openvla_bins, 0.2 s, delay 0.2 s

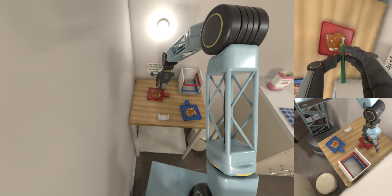R 111 -94 1029, -10 52 85, -4 -85 52, 9, tips 0 -17 175, 30 11 177, 0 15 178, -30 101 173. Camera 811, 0 -64 -77

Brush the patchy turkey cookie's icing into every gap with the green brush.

141 130 126 128 128 128 0 128 128 128 128 128 128 128 128 128 128 128 128
